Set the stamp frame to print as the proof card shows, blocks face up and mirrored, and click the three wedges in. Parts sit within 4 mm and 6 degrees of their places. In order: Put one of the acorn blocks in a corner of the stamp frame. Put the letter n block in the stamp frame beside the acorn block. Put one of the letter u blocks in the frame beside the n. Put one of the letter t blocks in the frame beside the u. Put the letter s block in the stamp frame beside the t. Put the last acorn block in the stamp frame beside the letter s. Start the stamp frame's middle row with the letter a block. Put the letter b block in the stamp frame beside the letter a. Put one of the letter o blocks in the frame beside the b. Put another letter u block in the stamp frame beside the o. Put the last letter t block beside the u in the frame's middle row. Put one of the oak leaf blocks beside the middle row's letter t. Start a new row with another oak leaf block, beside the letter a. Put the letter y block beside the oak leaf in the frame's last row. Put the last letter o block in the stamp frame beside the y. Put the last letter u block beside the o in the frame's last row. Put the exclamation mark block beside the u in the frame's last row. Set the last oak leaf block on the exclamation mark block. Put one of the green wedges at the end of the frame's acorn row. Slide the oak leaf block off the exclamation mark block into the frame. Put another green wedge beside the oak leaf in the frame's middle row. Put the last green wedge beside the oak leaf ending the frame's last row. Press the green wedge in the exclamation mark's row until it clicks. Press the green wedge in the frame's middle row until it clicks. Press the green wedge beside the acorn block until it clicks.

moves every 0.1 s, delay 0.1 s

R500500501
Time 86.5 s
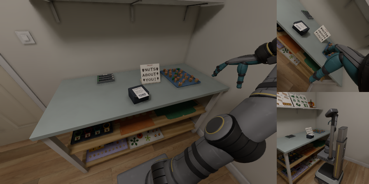C538 R589552336500600500463500593081t513490603i518589604m503590605e557560280

B502497500
B506491499
B511481498
B517471497
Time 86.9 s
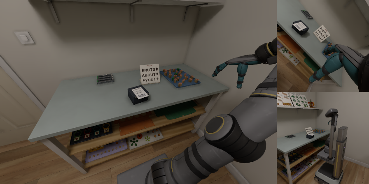C538 R589552336500600501463500593081t513490603i518589604m503590605e557560281

B523461497
B528453496
B531447496
R500500501 B534443495
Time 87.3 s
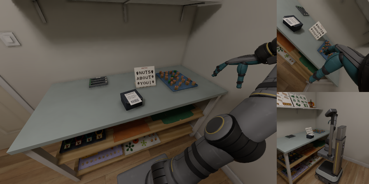C538 R589552337500600500463500593081t513490603i518589604m503590605e555560278

B536440495
B537438494
B536438495
B535440495
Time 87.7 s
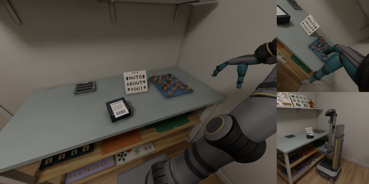C538 R589552336500600500463500593081t513490603i518589604m503590605e554560277

B533445495
B530450495
B526457496
B521465497
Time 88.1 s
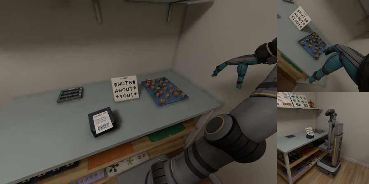C538 R589552336500600500463500593081t513490603i518589604m503590605e557560280

B515475498
B509485499
hold
hold
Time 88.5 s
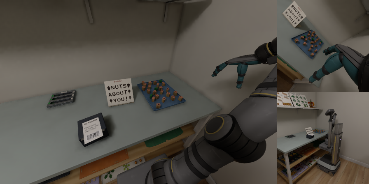C538 R589552336500600500463500593081t513490603i518589604m503590605e556560280

hold
hold
hold
R500499501
R500496501e500496500
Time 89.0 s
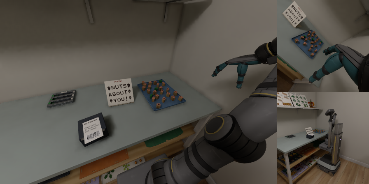C538 R589552336500600500463500593081t513490603i518589604m503590605e557560280

R500490501e500490500
R499483501e499482499
R499477501e501478501
R499471501e505479508
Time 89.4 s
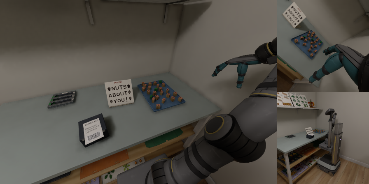C538 R589552336500600500463500593081t513490603i518589604m503590605e557559280

R500469501e507481514
R500470501e505480511
R500473501e502477505
R500474501e501475501
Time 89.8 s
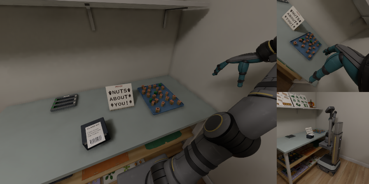C538 R589550336500600500463500593081t513490603i518589604m503590605e558562284

R500474501e501475501
R500473501e501475503
R499473501e501475502
R499474501e499473498
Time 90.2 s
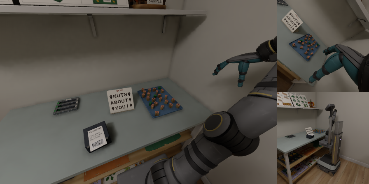C538 R589550336500600500463500593081t513490603i518589604m503590605e559562284

R500475501e499472496
R500473500e500474500
R500474501e499473499
R500474501e500474500
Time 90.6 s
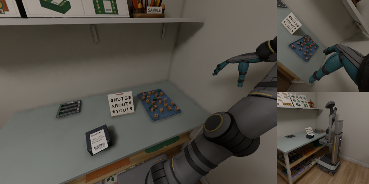C538 R589550336500600500463500593081t513490603i518589604m503590605e559562284

R499474501e500474500
R499474501e500474499
R499475501e498473497
R500478501e495469490
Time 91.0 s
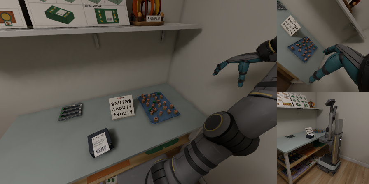C538 R589550336500600500463500593081t513490603i518589604m503590605e559562284

R500483501e493470486
R500490501e494480489
hold
hold
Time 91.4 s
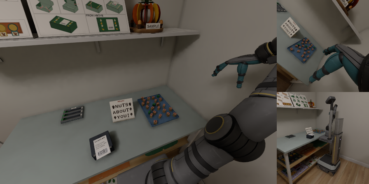C538 R589552336500600500463500593081t513490603i518589604m503590605e557560280

hold
hold
Ri499500500m500492500
Ri497500500m500471494
Ri496500500m501453476
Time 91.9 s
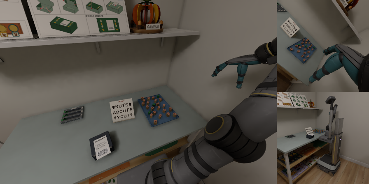C538 R589552336500600500463500593081t513490603i518589604m503588605e557560280

Ri496500500m502457464
Rm502475467
hold
Rm500498492
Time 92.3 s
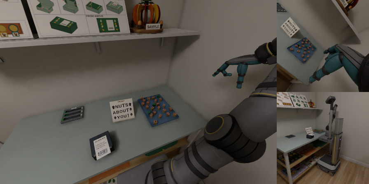C538 R589552336500600500463500593061t513490603i513588604m505538573e557560280

Rm500499495
R499502502t500503501i500496501m500500496
R496509507499502499500t500509501i500490501
R492519515497505499500t500511501i500488501
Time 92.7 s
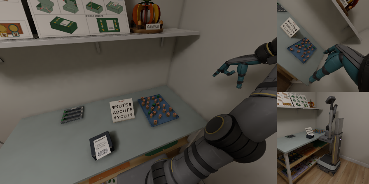C538 R589552336500600500463500593059t513490603i513586605m505536564e557560280

R487533525495509499500t500512500i500491499
R484545533493512498500t500511500i500492499
R482554538492514498500t500512500i500490500
R481558540492515498500t500503500i500498500
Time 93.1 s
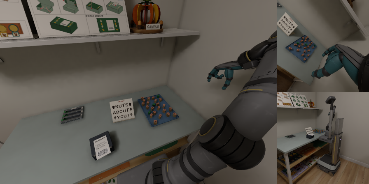C538 R586560342501600496470504595041t513502604i513574605m505536562e547555276

R481559541492515498500t501517498i501484498m500500498
R480559541492515498500t500501500i500497500m501500500
R480558541492515499500t500503500i500497500m500500501
R480558542492515499500t499499501m500500501
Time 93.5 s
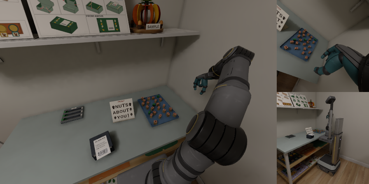C538 R579582356501599484489516598020t513516604i513561605m505536561e540553278

R480558542492515500500
R480559543492515500500t500501500e525513526
R480559542492515500500
R481559543492515501500
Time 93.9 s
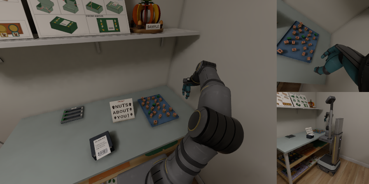C538 R573600368498597475505525597023t513514605i513563605m505536563e546556284

R481559543492515501500
R481558542492515501500
R482554538493514501500
R484547532494512501500
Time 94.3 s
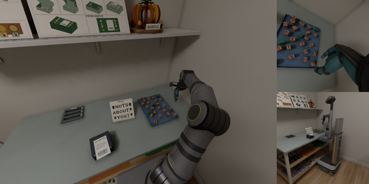C538 R566623383491593465523536590023t513515605i513563605m505536563e552564298

R488536524496509501500
R492524517498506501500
R496512509
R499504504500502500500
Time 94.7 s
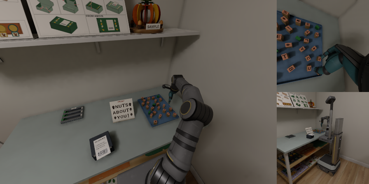C538 R561636392485591461533542585023t513515605i513563605m505536563e553573310

hold
hold
hold
hold
R497501497501495500500t500501500
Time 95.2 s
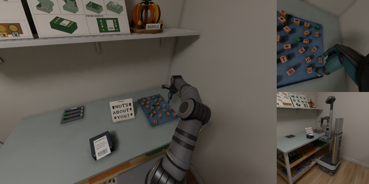C538 R561638393484591461535542584023t513515605i513563605m505536563e552574311

R494503494503490500500
R489505489506481500500
R485507486508475501500e509487476
R483509483510469501500
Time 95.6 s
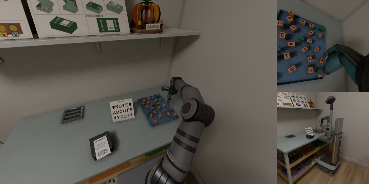C538 R558639391490592463522538590022t513515605i513563605m505536563e553571308

R482510482510467502500
R482510481510466504500
R481510481510466505500
R482510480509466506500
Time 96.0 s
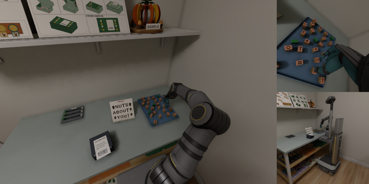C538 R553643385500596473484527595022t513515605i513563605m505536563e557567300

R482510481509465507500
R483511481508465508500e533520485
R483510481507465509500e535527488
R483510481506465509500
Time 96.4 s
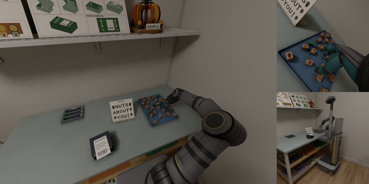C538 R547646379501598482450516585022t513515605i513563605m505536563e566570293

R483510481505465510500
R483510482504465510500
R484509482502465511500
R484505482501465511500
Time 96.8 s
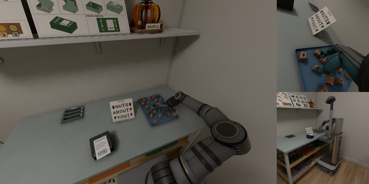C538 R540650372495599489415502553022t513515605i513563605m505536563e576581291

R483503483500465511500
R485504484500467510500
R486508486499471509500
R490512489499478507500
